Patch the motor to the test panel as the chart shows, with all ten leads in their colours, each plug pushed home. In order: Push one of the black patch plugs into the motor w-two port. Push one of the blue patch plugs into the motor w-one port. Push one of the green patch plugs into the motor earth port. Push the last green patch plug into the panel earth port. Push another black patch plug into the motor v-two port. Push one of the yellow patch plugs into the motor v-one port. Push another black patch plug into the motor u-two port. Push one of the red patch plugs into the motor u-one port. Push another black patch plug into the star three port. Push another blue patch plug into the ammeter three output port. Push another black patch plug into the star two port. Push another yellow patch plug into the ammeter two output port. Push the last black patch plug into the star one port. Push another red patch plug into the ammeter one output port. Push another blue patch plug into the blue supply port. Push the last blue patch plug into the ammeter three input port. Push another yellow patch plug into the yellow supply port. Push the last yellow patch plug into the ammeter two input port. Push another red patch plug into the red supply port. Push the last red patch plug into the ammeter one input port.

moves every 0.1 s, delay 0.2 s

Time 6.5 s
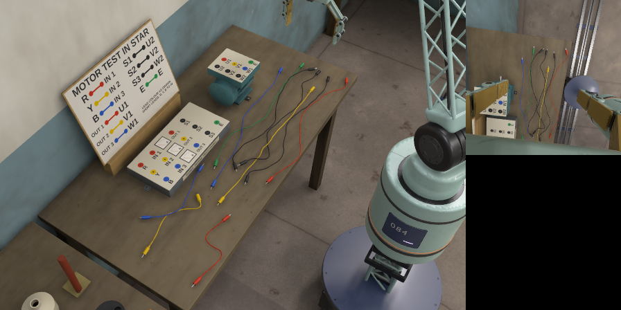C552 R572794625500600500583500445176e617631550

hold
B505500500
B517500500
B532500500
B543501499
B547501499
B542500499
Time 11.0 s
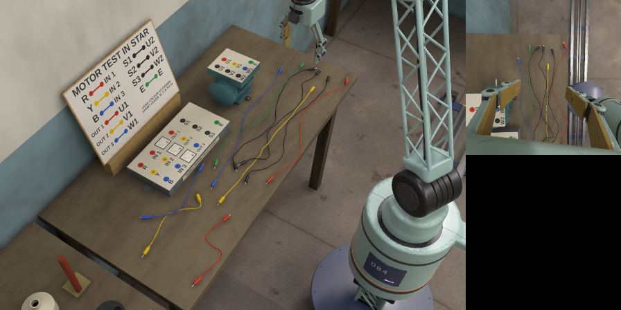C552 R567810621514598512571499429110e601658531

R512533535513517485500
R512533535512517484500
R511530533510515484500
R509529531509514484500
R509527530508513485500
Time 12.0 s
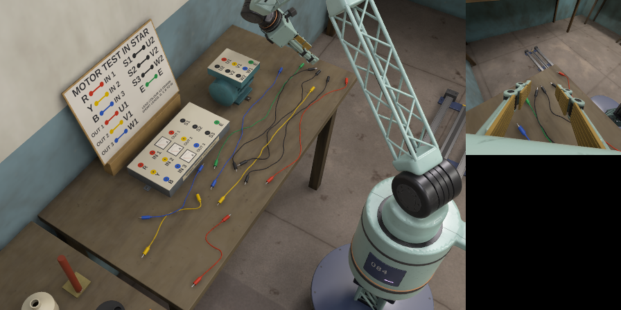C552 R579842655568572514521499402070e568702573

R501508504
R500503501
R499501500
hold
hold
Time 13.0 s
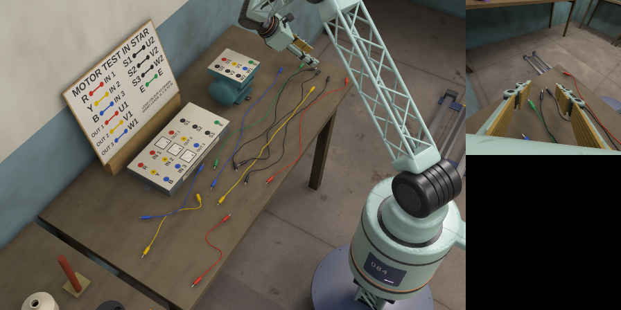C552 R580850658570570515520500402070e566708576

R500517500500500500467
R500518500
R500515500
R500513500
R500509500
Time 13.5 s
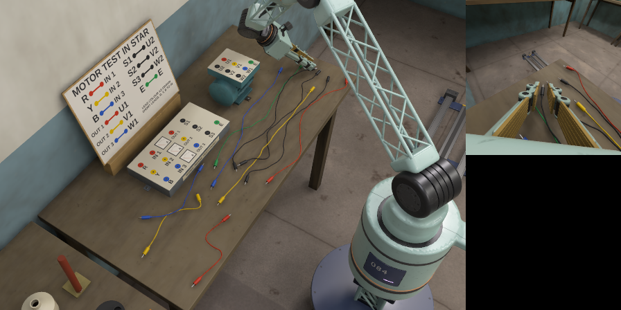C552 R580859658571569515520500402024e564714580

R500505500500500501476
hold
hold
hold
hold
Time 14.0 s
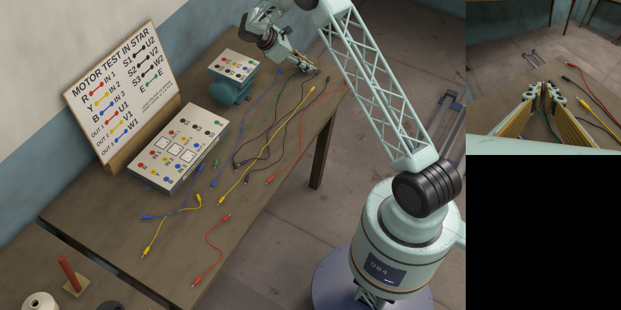C552 R580862658571569514520500402011e563715580

hold
R500500501
R500495501
R498487499500499501500
R492475493499497504500
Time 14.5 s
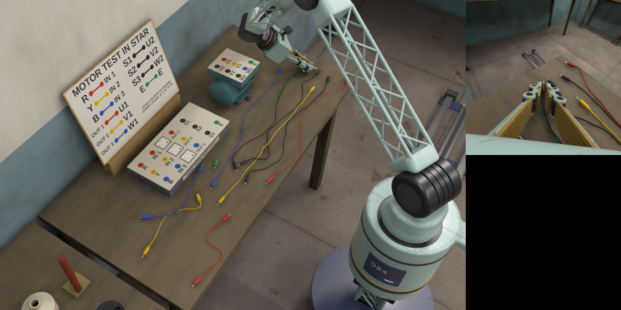C552 R580862658571569515520500402010e564715580

R484466487498495507500
R476463482496492512500
R471465478494490516500
R470467476492489519500
R471468476490487521500
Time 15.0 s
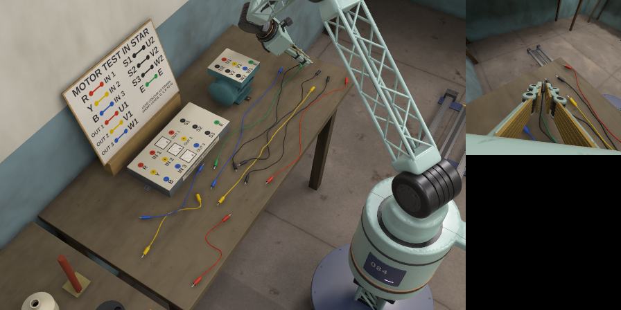C552 R572847652560578519531500405010e570694565

R473469477488485523500
R474471479486485523500
R475472483485486521500
R475474484485486519500
R475475484484486519500
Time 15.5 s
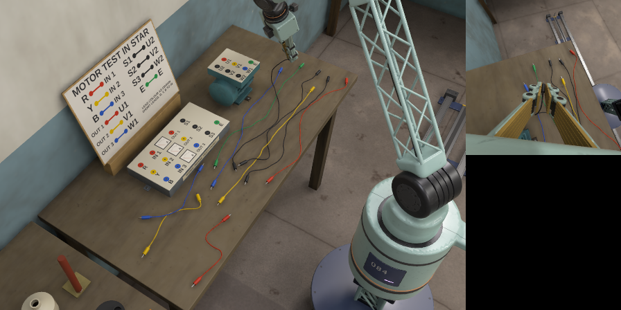C552 R557830640523596515555500416010e588672549

R473476485483486519500
R471477486481485518500
R464480483477483519500
R458484482474481520500
R457491483474481518500
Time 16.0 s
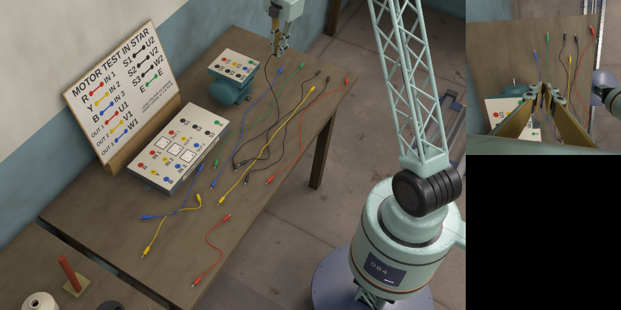C552 R542816631491599488576499435010e595672553

R458498484474483516500
R459503484476486513500
R461506484479488510500
R467508485485492507500
R474511487490495505500
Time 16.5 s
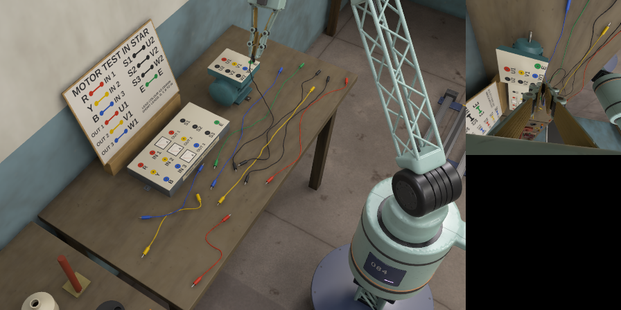C552 R520813621479581445593499463010e584695575

R485511491
R493511497
R499506500
hold
hold
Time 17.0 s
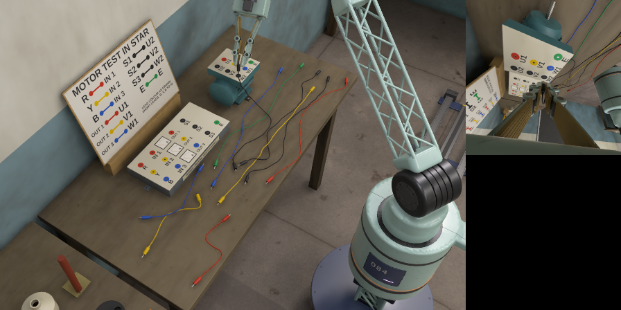C552 R510818617479572434595500469010e578704580

hold
hold
R500503500499500499500
R500506501498500498500
R500508501498500498500
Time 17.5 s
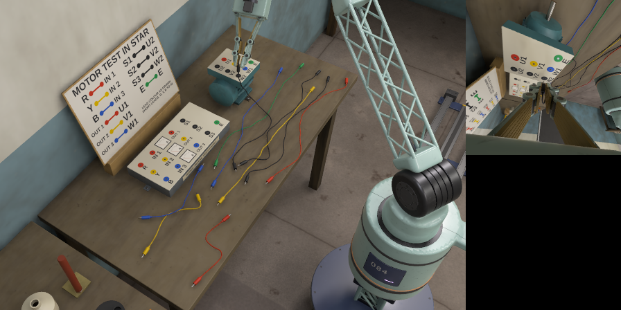C552 R510818617479572434595500469010e578704580

R500508500
R500506500
R500505500
hold
hold
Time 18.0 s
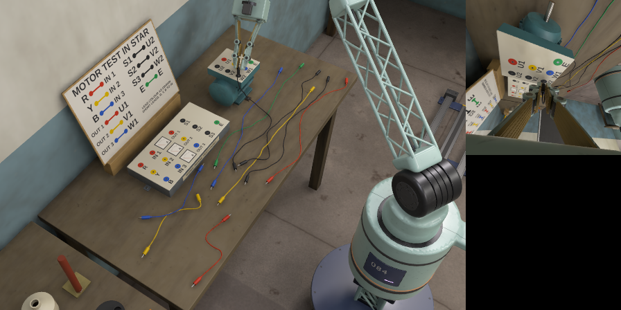C552 R510822617480571432595497469010e577707582

hold
R500505500
R500508500
R500509500
R500510500
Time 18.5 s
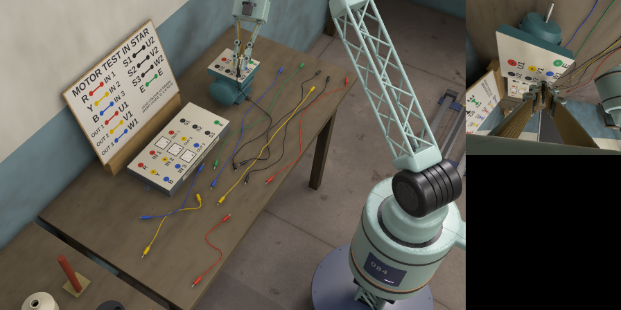C552 R510823617480571432595497469010e576708583

R500510500
hold
hold
hold
R500512499
R500514499
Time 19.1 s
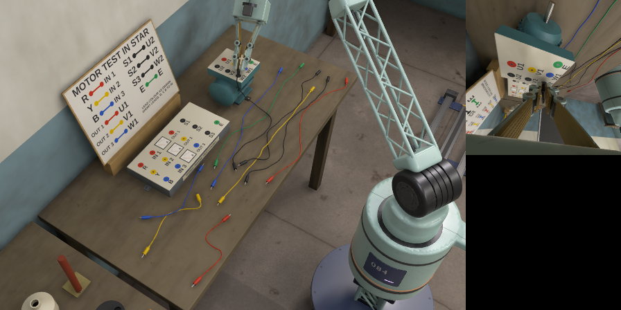C552 R510823617480570431595498469010e577709583

hold
hold
hold
R500505499
R500500499
R500499499
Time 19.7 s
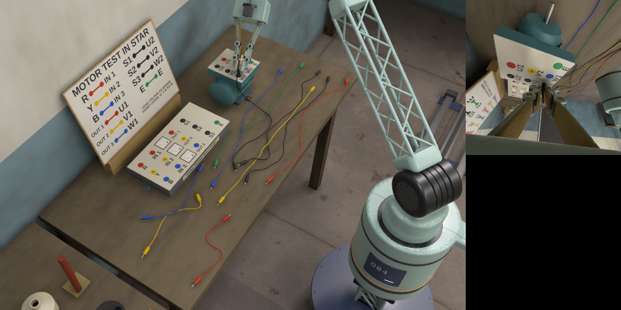C552 R510824617479570431595498469010e577709583

hold
R500499500
hold
R500499500499500500514
hold
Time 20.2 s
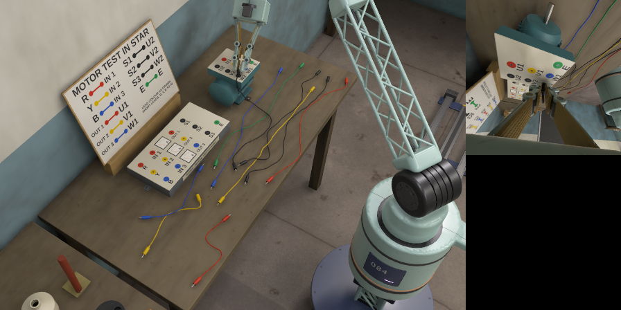C552 R510824617480572433595497469010e576707582

hold
hold
R500500501
R501495505
R503490510
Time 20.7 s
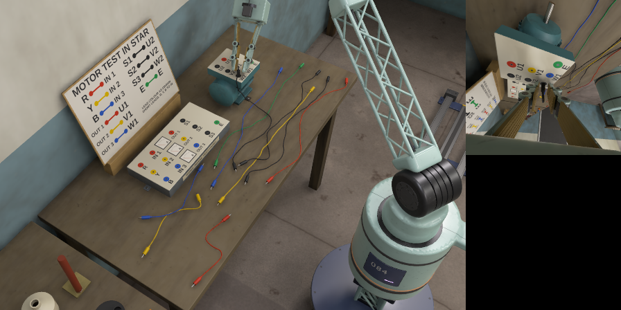C552 R510824617480571433595497469024e576708582

R505483514501500500500
R506478517
R508474516504500499500
R510477515509500497503
R515482514515499495500
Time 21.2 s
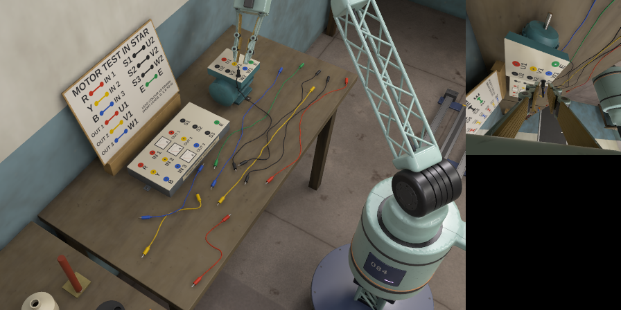C552 R513815624480573434595497469024e579706583

R520492518520499494500
R523498519524500493500
R523500518527499492500
R522501517529498491500
R522503517530498490500
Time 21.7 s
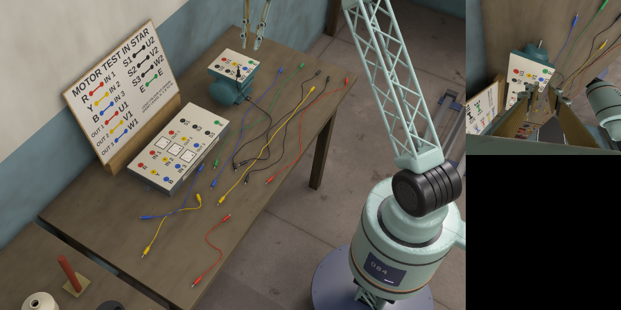C552 R523809633488591460595499468027e585687567

R522504516531497490500
R520506514530497491500
R517508512528497492500
R515510510525497493500
R512510507522497493500
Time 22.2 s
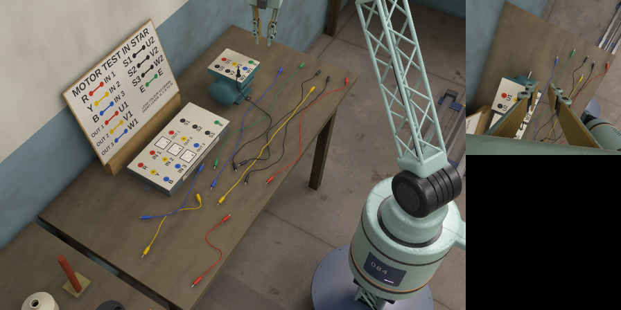C552 R535812642503600509596500471027e587670545

R509510505518497494500
R506510503515498496500
R506511503514498496500
R505511502513498496500
R505513502512498497500
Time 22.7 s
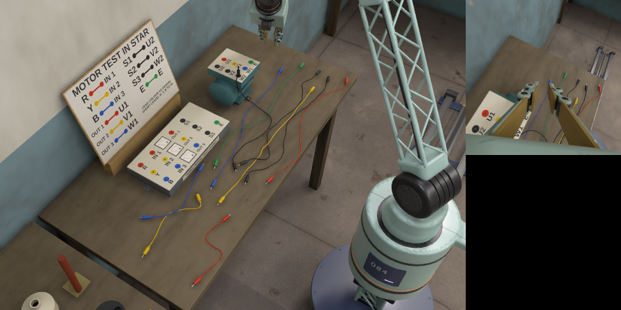C552 R541818646510590542597500476027e585666537

R506514502512499497500
R505515501511498497500
R504516501511498497500
R506519502511498498500
R506524504510498498500
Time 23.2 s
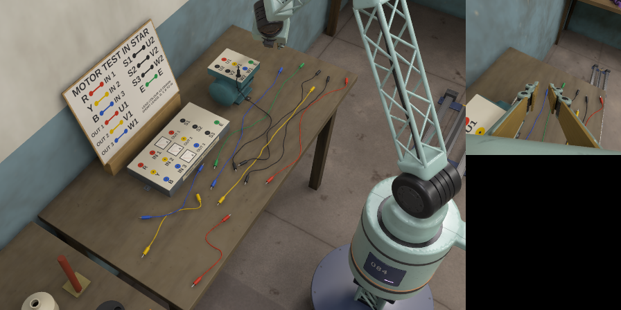C552 R543825647513579560598499479027e580669537

R507528505507497499500
R507530506504497499500
R509531507502497500500
R509531508
R510530507500499500500
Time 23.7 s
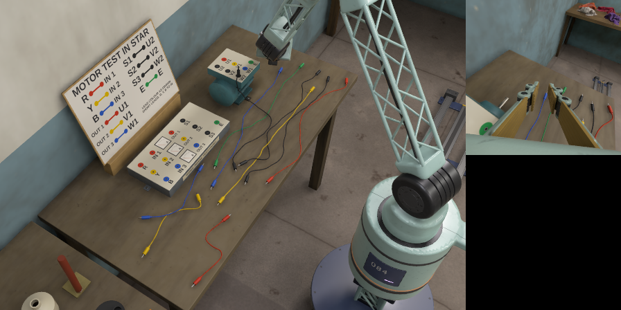C552 R547839650512570571599500484027e573678547

R507529506
R505524504500499500500
R503516503
R502509501
hold
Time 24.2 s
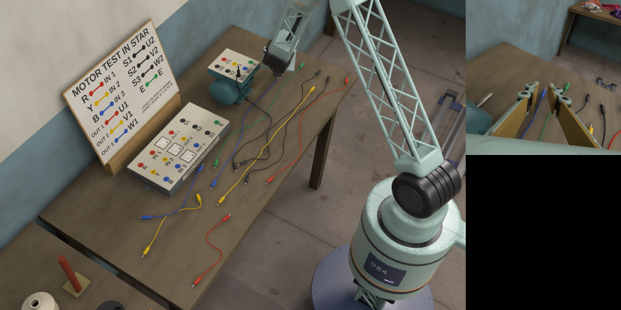C552 R551854653510569571599500486027e570687557

hold
hold
hold
hold
R499507500500501500500
R499513500500503500500
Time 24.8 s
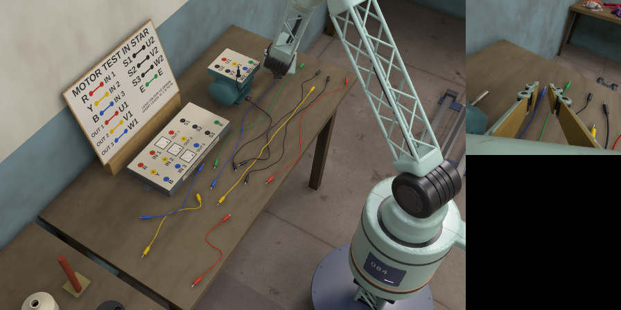C552 R551855653510569571599500486027e570687558

R499515500
R500512500
R500509500
R500505500
hold
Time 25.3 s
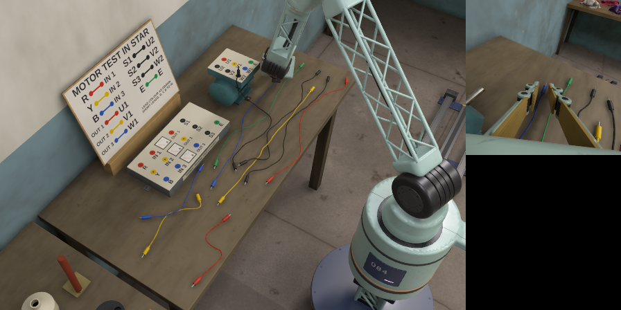C552 R551861653512569571599500483027e566692561

R500501500
R500501500499500500490
R500501500499500500490
R500501500500500500490
hold
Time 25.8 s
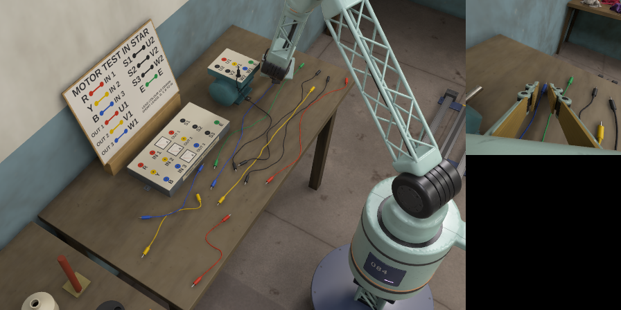C552 R551862653512570571599500483027e566692561

R501501500500500500483
hold
hold
hold
R500502501
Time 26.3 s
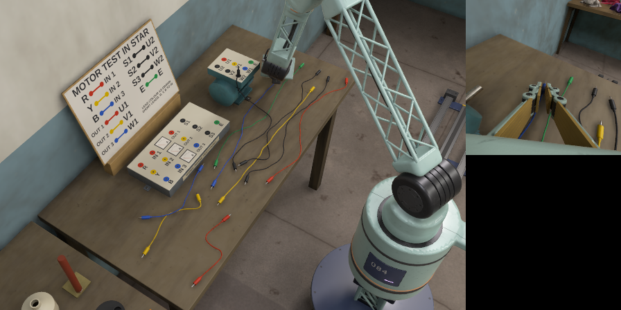C552 R551862653512570571599500483004e566692561

hold
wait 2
R500501501500500500516
R500500501
R500498501
R500496500
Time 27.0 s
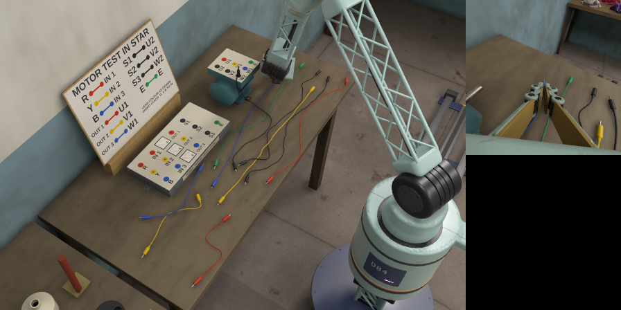C552 R551862653512569571599500483011e566692561

R500497500
hold
hold
R500501502502500499500
R501502504504500499500
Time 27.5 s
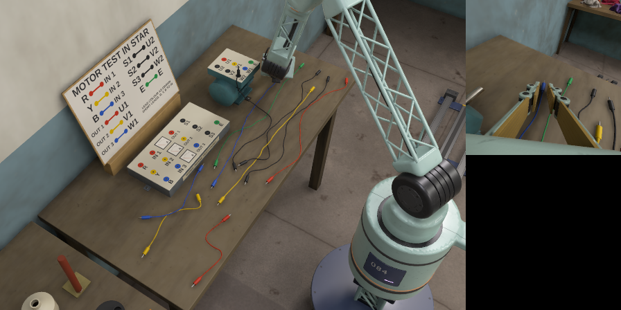C552 R551861653512570571599500483022e566691560

R501503505505500499500
R500503503505500500500
R499503502
R500501501
hold
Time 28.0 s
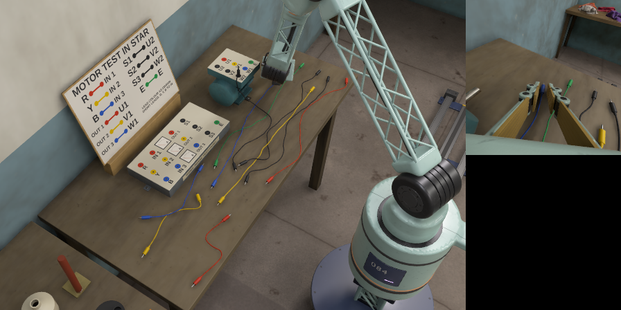C552 R551862655513565575599500483022e563695562

R500501500500500500478
hold
hold
hold
hold
